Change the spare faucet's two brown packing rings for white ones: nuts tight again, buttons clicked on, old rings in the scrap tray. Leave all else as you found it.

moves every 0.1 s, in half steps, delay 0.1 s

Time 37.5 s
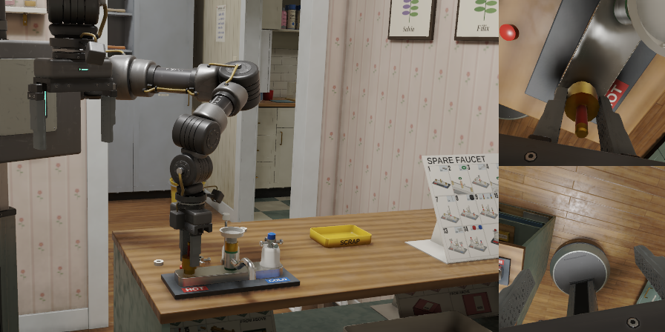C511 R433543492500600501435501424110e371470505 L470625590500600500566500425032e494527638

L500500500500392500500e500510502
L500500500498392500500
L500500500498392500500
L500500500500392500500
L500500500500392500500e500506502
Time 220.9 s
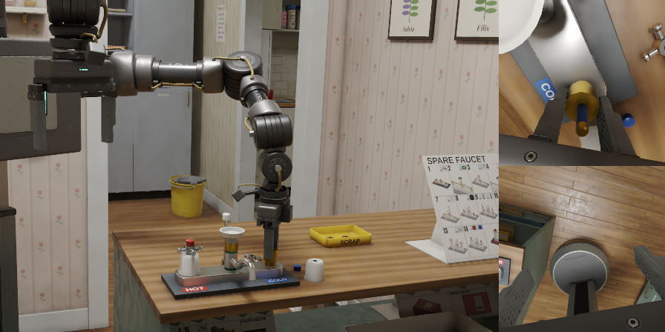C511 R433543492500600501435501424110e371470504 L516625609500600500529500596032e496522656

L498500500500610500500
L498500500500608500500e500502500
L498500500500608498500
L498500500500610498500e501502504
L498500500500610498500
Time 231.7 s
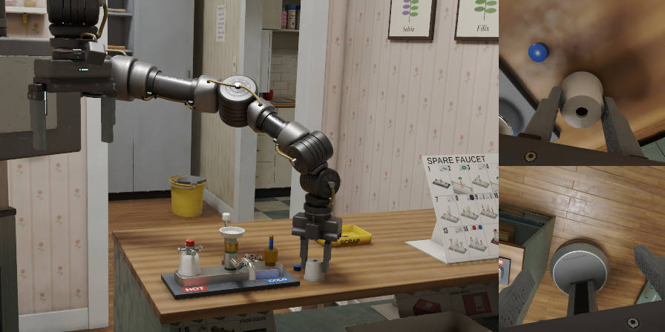C511 R433543492500600501435501424110e371469504 L543633612500600500592500461043e493535639

L461420497500516500500
L455408496500516500500
L453408494500516502500
L455414492500516502500
L455426494500516502500
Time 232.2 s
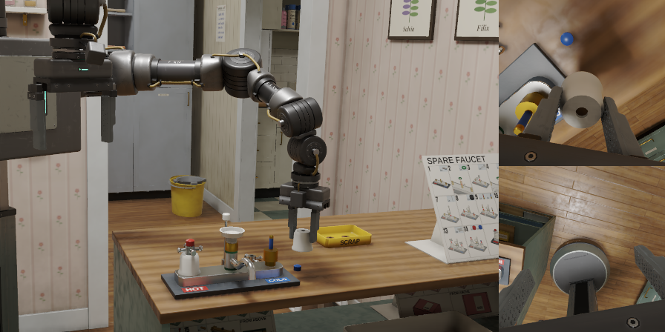C511 R433543492500600501435501424110e371469504 L535615611501600500586499450043e495518652

L445454493500516502500
L434480490500516502500
L440494491500514500500
L455498494500514500500
L475500497
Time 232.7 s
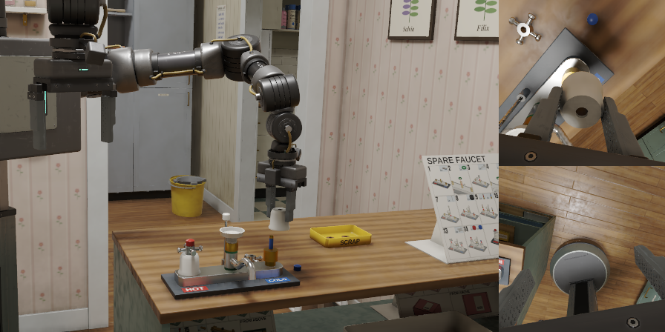C511 R433543492500600501435501424110e371469504 L519602609501600500577499436043e495510660

L492500499500504502500
hold
hold
L500514500
L498532500
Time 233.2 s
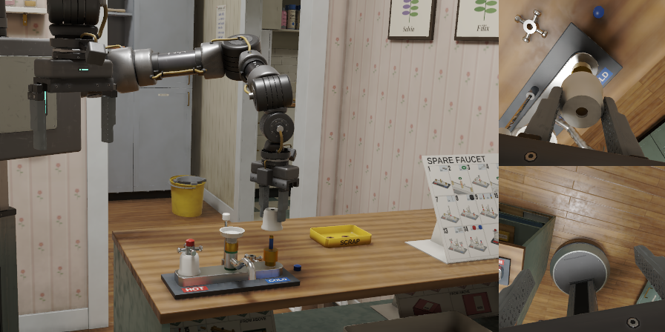C511 R433543492500600501435501424110e371469504 L516602609500600500574500433043e494510661

L498550500
L500556500
L500548500
L500532500
L500518500
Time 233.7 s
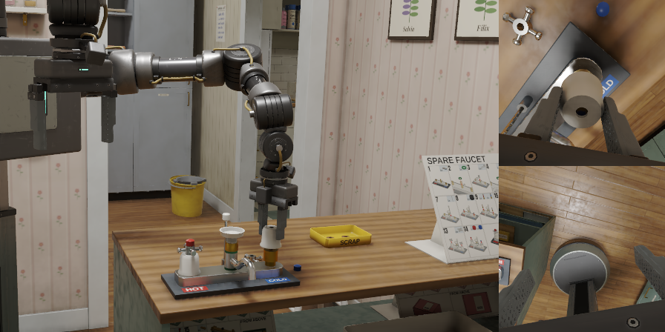C511 R433543492500600501435501424110e371469504 L516613609500600500574501433043e495517659

L498514500
L500512500
L500512500
hold
hold
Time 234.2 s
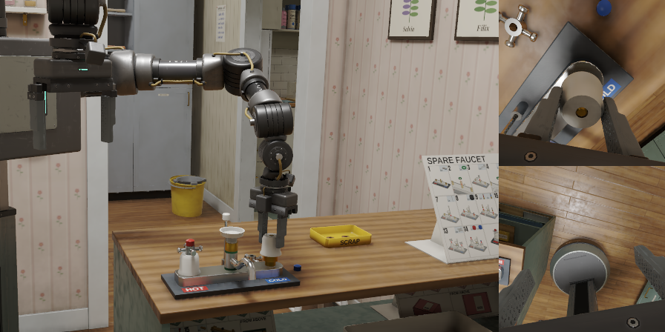C511 R433543492500600501435501424110e371469504 L516618609500600500574500433043e496520658

hold
L498512500
L500526500
L500530500
L500524500
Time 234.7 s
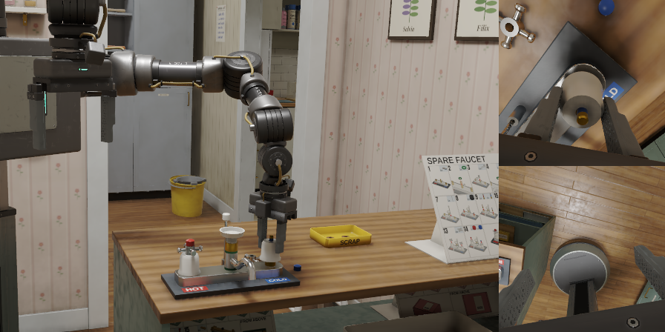C511 R433543492500600501435501424110e371469504 L516622609500600500574500433043e496521657

L500516500
L500508500500500500517
hold
hold
hold
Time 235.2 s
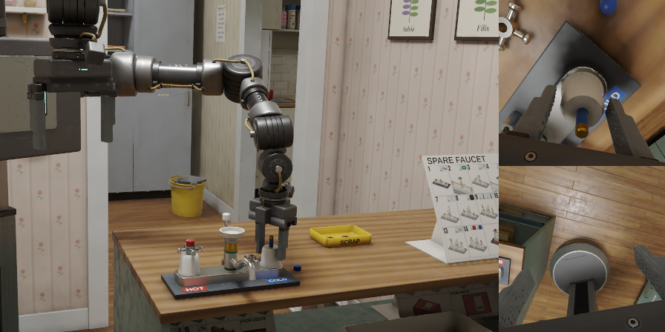C511 R433543492500600501435501424110e371469504 L516625609500600500574500433060e496524656

hold
hold
L498480500
L500458500500498500500
L500430500500490500500e498456514
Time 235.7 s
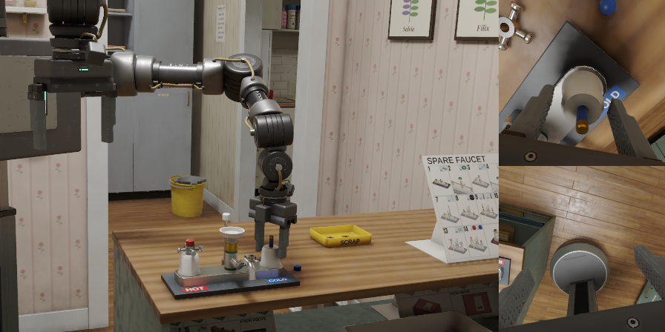C511 R433543492500600501435501424110e371469504 L516623609500600500574500433060e496523657

L498414502500482500488e495444521
L492422517500480500500
L484448536500480500500
L477484557500478500500
L471520572500478500500
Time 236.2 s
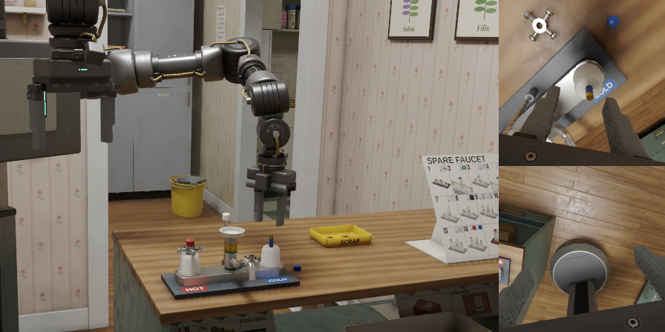C511 R433543491500600501435501424110e371470505 L514606614501600500584499446048e494512664

L471550572500478502500
L472570564500478502500
L477580553500478500500
L480582547500478500500
L484564536500478500500
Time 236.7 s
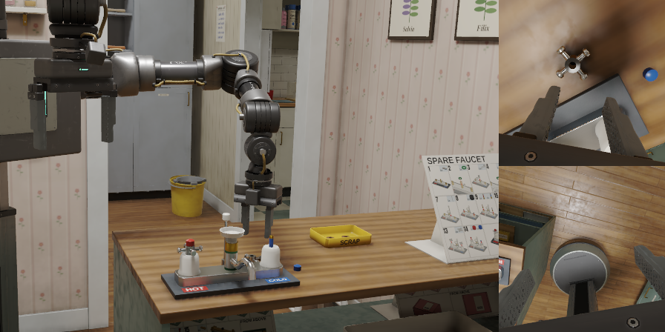C511 R433543492500600501435501424110e371470505 L508619629500600500593500463048e493521680

L489544526500480500500
L494520513500488500500
hold
hold
hold
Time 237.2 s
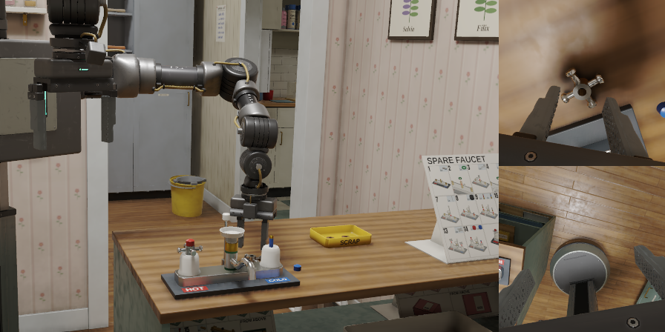C511 R433543492500600501435501424110e371470505 L505629635500600500597500475048e492526684

L500520500
L500538498e506512481
L500540500e504514483
L502532500e499522496
L500522500e500524498
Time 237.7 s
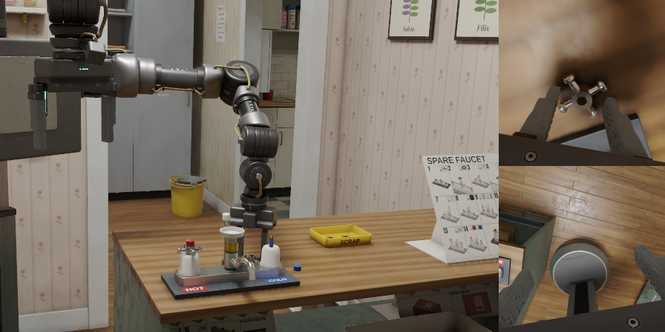C511 R433543492500600501435501424110e371469504 L505636635500600500597500475048e492528681

Le499514504
hold
hold
L500500498
L500502498500500500477
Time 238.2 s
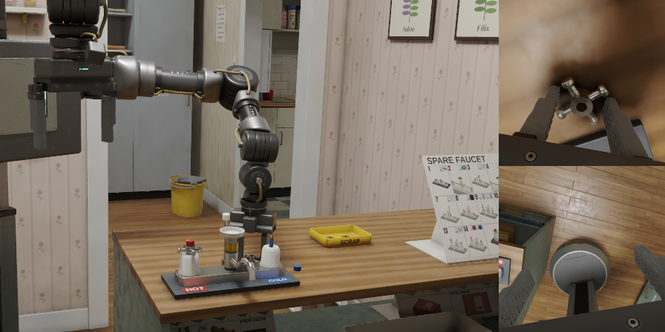C511 R433543492500600501435501424110e371470505 L505638635500600500597500475048e492532682

hold
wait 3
L498500500500500500492
hold
hold
hold
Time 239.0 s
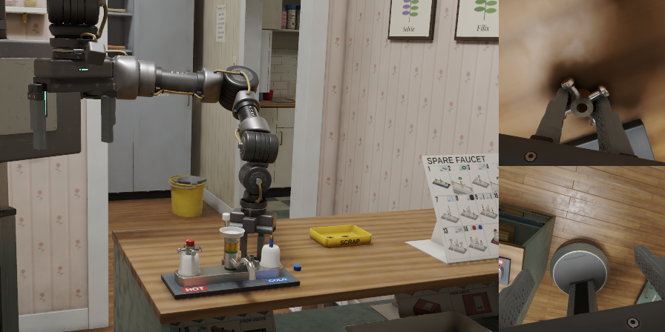C511 R433543492500600501435501424110e371470505 L505638635500600500597500475030e492532682

L501482496
L505462489
L509438479500504500500
L512418470500508500500
L514408464500510500500
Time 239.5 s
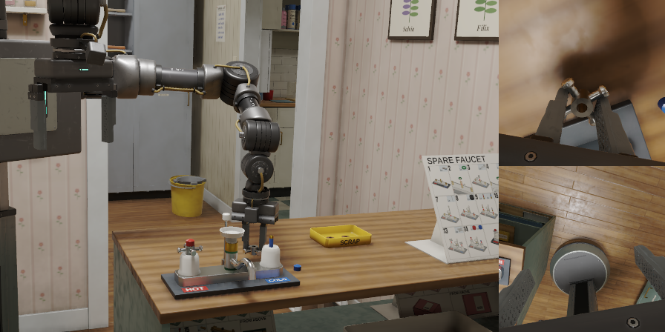C511 R433543492500600501435501424110e371470505 L507629632500600500596500473030e492528682

L515408460502510500500
L516418456502508500500
L522428449500508500500
L527452440500510500500
L528472432500510500500
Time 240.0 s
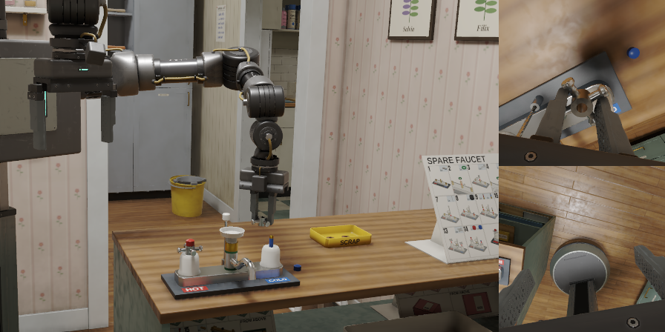C511 R433543492500600501435501424110e371470505 L512608620500600499594500465030e494518675

L525486440502510500500
L518490455500508500500
L509494479
L503498494500502498500e501494490
Le500492498
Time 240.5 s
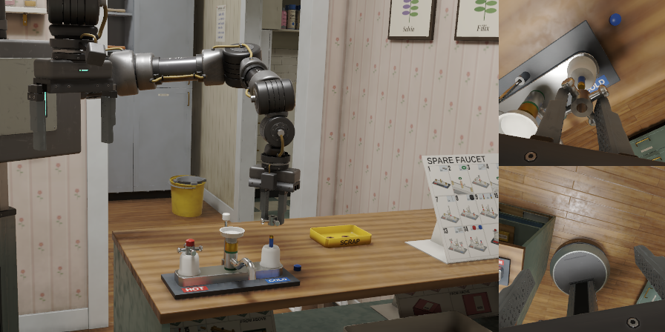C511 R433543491500600501435501424110e371470505 L516605608500600500591500459030e495515661

L498500500
hold
hold
hold
L500510502
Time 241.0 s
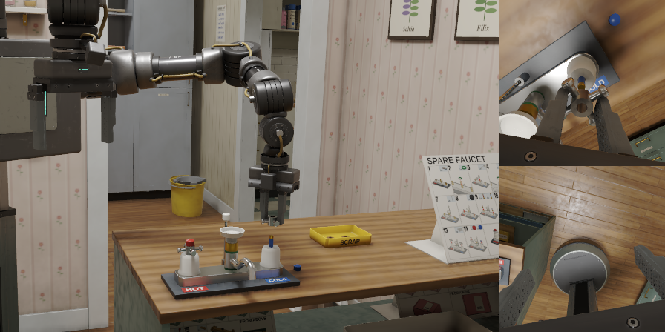C511 R433543491500600501435501424110e371470504 L516605608500600500591500459030e495514661

L500522502
L500528500
L500524500
L500518500
L498514500
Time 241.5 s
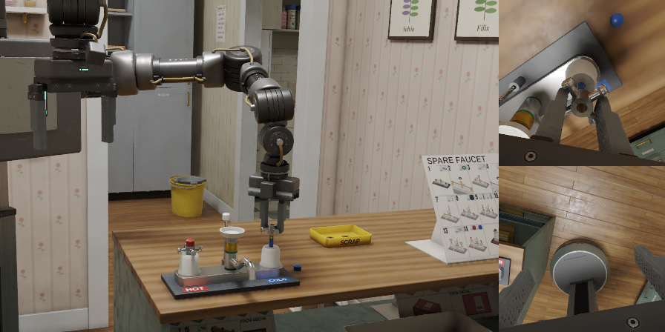C511 R433543492500600501435501424110e371470504 L516610609500600500591500459030e495517660

L498512500
L500510500
L500506500
hold
hold
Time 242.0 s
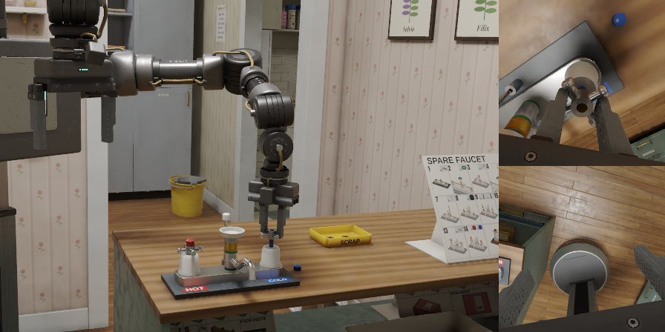C511 R433543492500600501435501424110e371470504 L516613609500600500591500459030e495519660

hold
L500510500
L500522500
L498524500
L500518500
L500512500
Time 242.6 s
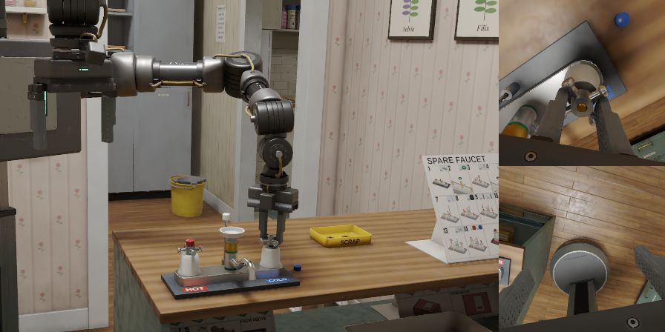C511 R433543492500600501435501424110e371470504 L516617609500600500591500459030e496521659

L498508500498500500518
hold
hold
hold
hold
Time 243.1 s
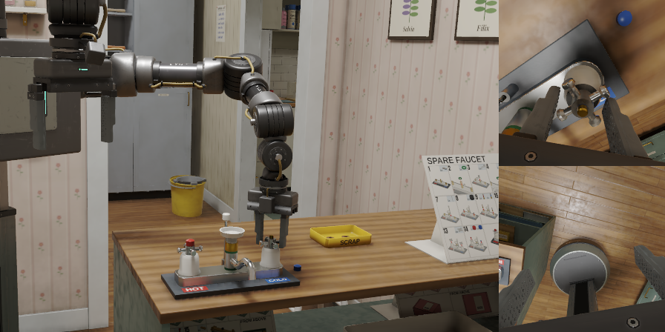C511 R433543492500600501435501424110e371470504 L516619609500600500591500459048e496522660

hold
L500498500
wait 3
L500478500
L500454502
L507438509
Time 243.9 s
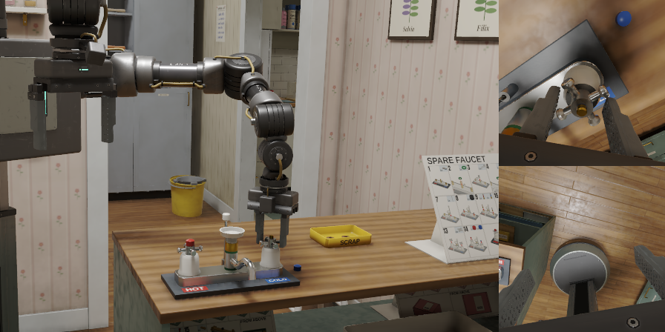C511 R433543492500600501435501424110e371470504 L516617609500600499591500459048e496521660

L518438518502500500486
L537468536502498500500
L553508552500496502500
L555544553500496502500
L549564548500496500500
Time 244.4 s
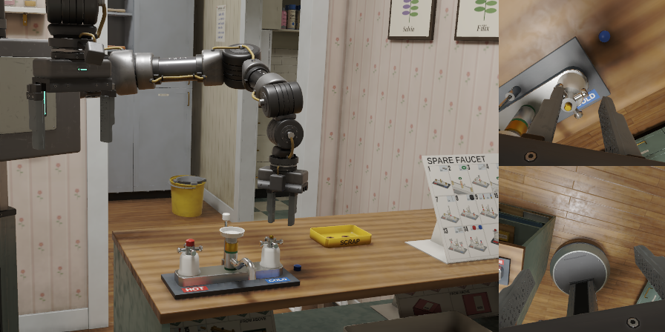C511 R433543491500600501435501424110e371470504 L523607616500600500592500460034e495517665

L537582538500496498500
L530592528500494498500
L521580522
L514554514500496500500
L507528505
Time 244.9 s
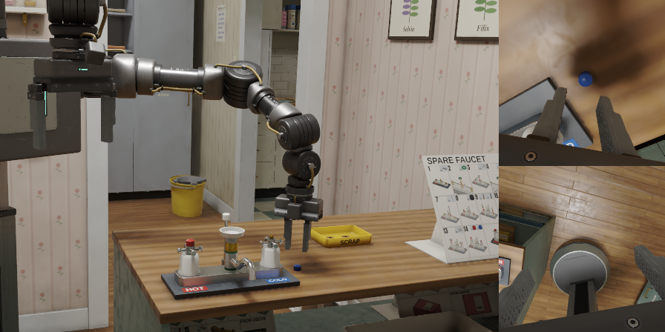C511 R433543492500600501435501424110e371470504 L533628625500600500593500464034e495529663

L502510502500498498500
hold
hold
L500514498
L500530498
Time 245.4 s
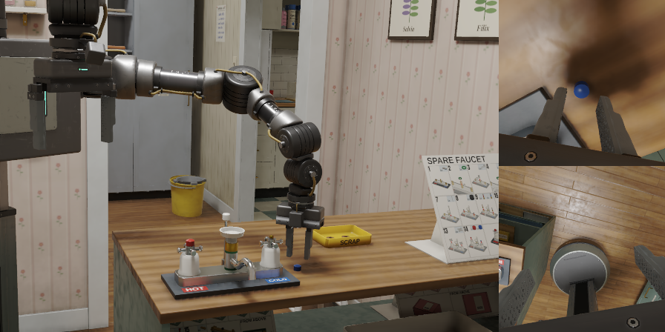C511 R433543492500600501435501424110e371470504 L534631626500600500594500465034e495531663

L498536500
L498530500
L500516500
L498506500
hold
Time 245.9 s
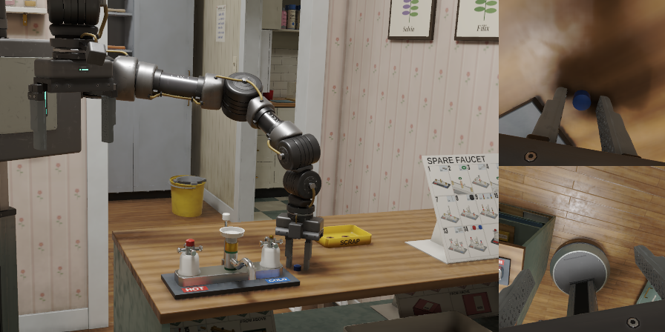C511 R433543492500600501435501424110e371470504 L534638626500600500594500465034e495536661

L500500500
hold
L500500500500500500475
hold
hold
hold
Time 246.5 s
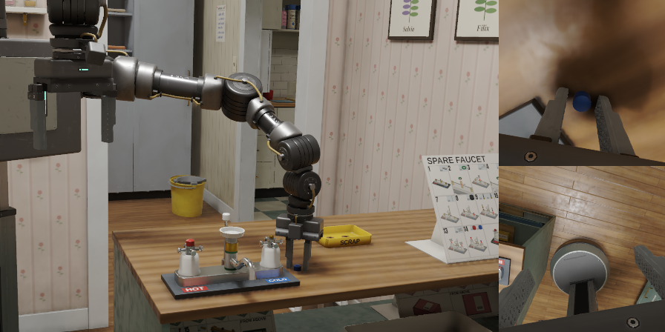C511 R433543492500600501435501424110e371470504 L534639626500600500594500465024e495536661

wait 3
L500500500
hold
hold
L496482497500490500500
L493462493500482500500
L489434489500478500500
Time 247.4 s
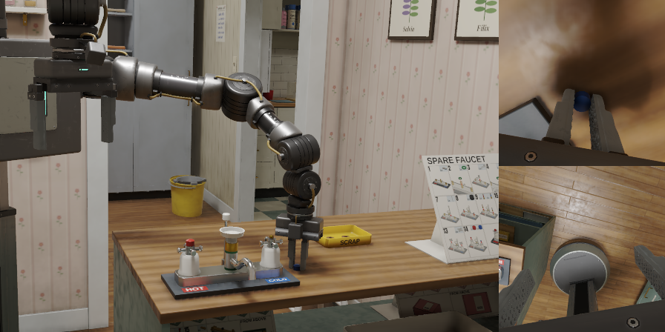C511 R433543492500600501435501424110e371470504 L534638626500600500595500468018e495535661

L486414488500476500500e504444518
L484402486500476502500e502440516
L482404484500476502500
L475426477500476502500
L465446464500476500500
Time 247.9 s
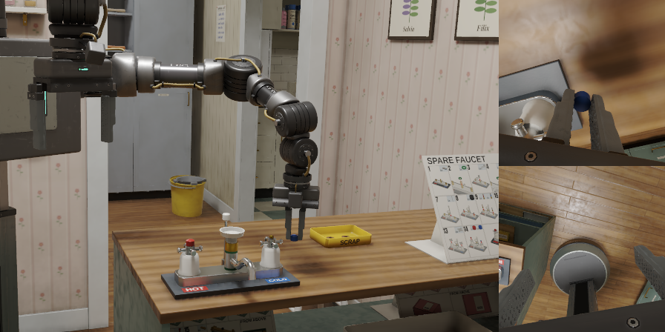C511 R433543492500600501435501424110e371469504 L530616622500600499599500489018e495523666

L451462452502476500500e500468482
L442470443500476502500e500472472
L450478452500478502500e501484474
L465484466500478500500e500488482
L484492484500486500500e499488492
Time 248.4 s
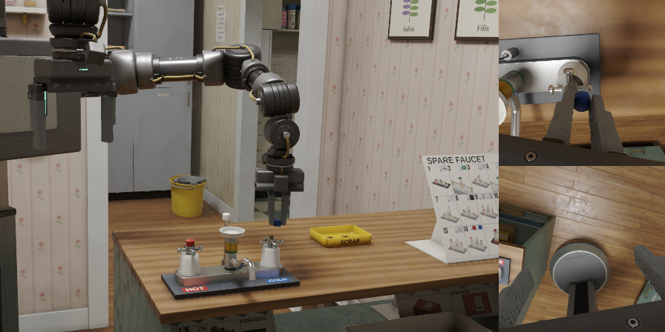C511 R433543491500600501435501424110e371469504 L518606611500600500599500511018e495516662

L496498497
hold
hold
L498512500
L498524500
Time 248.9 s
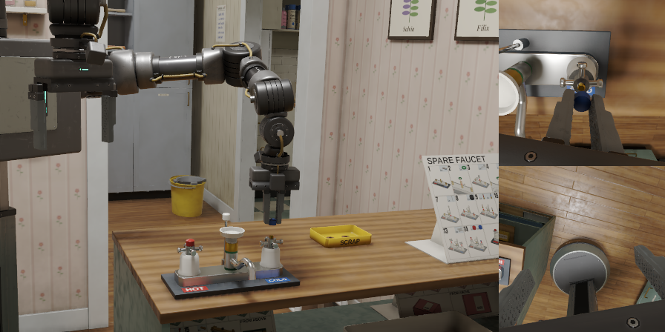C511 R433543492500600501435501424110e371469504 L516605609500600500599500517018e495514661

L500528502
L500524500
L500520500
L500514500
L500512500
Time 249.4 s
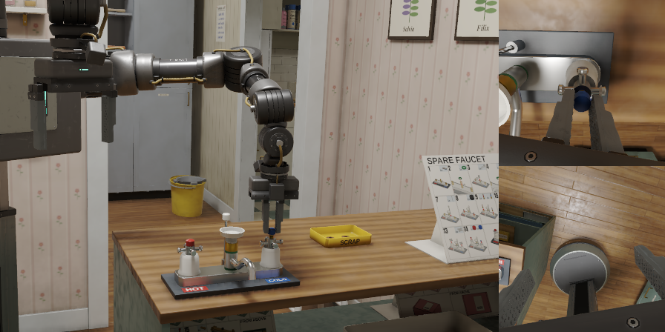C511 R433543492500600501435501424110e371470504 L516611609500600500599500517018e495518660

L500512500
L500512500
L500510500
L498510500
L498512500
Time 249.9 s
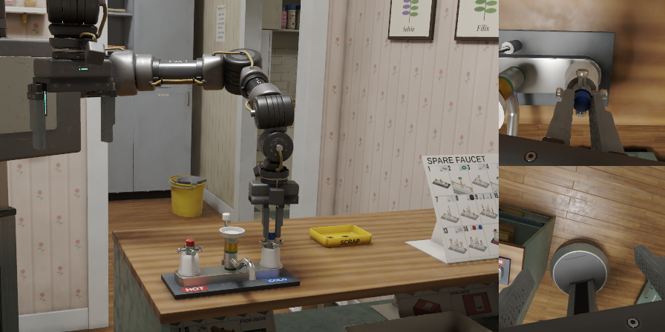C511 R433543492500600501435501424110e371469504 L516613609500600500599500517018e495519660

hold
L500510500
L500504502
L500498502
L500496500
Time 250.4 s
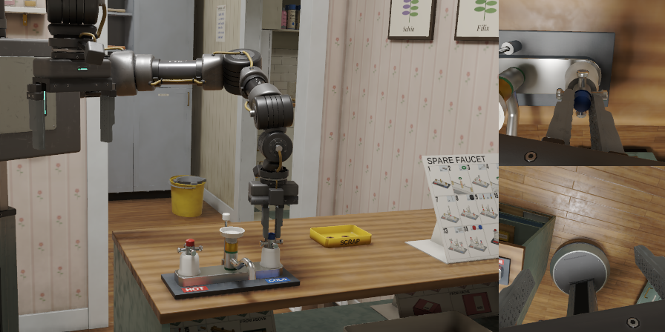C511 R433543492500600501435501424110e371470504 L516613609500600500599500517018e495519660

hold
hold
hold
L500496500500500500516
hold
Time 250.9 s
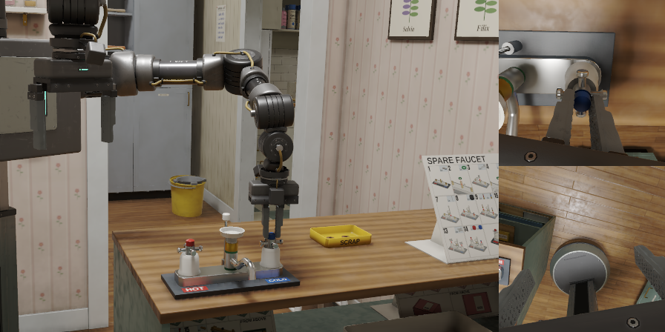C511 R433543492500600501435501424110e371470504 L516613609500600500599500517018e495519660

hold
hold
L498500500
hold
L500498500
L498480500
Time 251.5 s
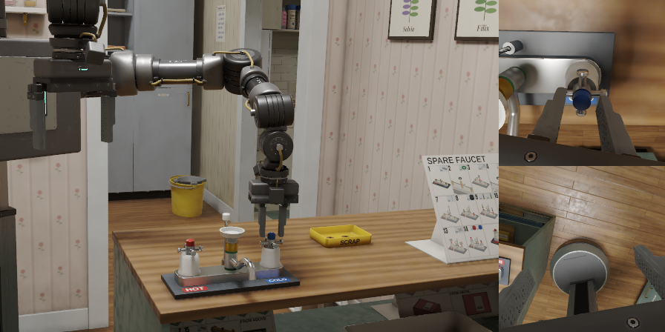C511 R433543492500600501435501424110e371469504 L516613609500600500599500517034e495519660

L494458501500500500526
L478432501e494452517
L456418504e491438521
L436416504500500500500e487430522
L428426505e485434522
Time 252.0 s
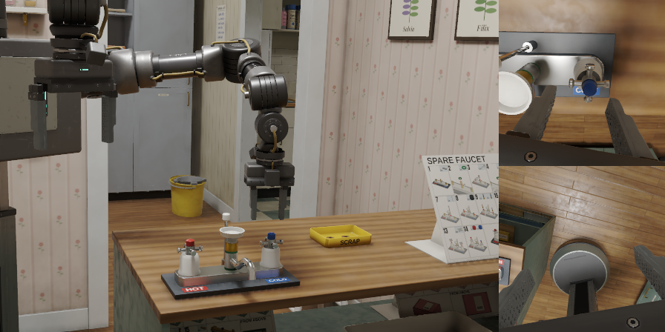C511 R433543492500600501435501424110e371470504 L512600609500600500599500517060e494510663

L440444504e488454514
L458462503e491472511
L478482503
hold
L500500500
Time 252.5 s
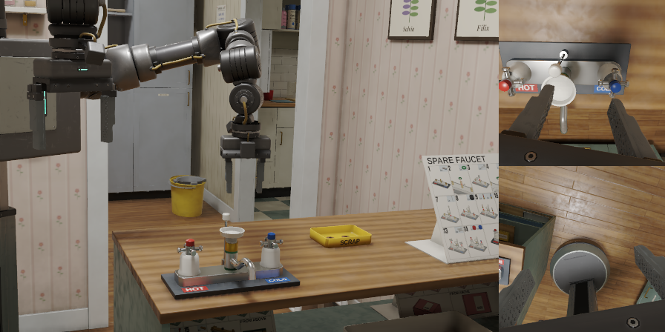C511 R433543492500600501435501424110e371470504 L499587610501600500599500517060e492500667

hold
hold
hold
hold
hold
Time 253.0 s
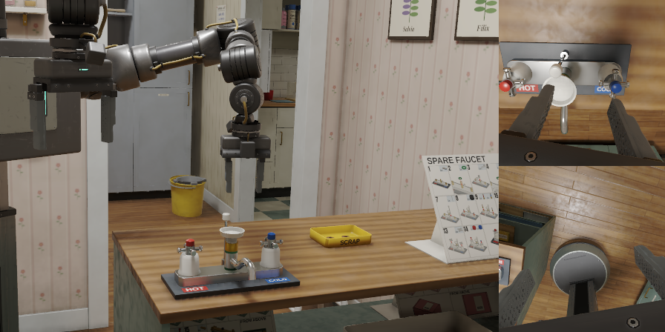C511 R433543492500600501435501424110e371470504 L499587610500600500599500517060e492500667

hold
hold
hold
hold
hold
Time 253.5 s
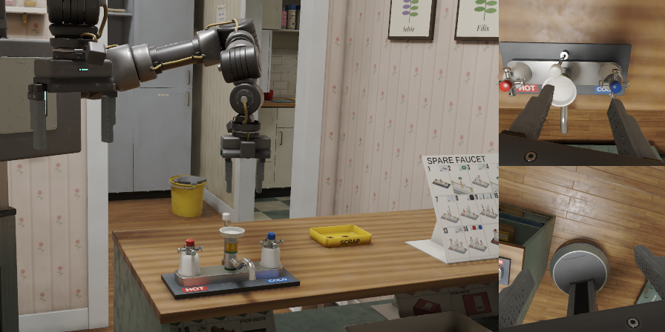C511 R433543492500600501435501424110e371470504 L499587610500600500599500517060e492500667

done
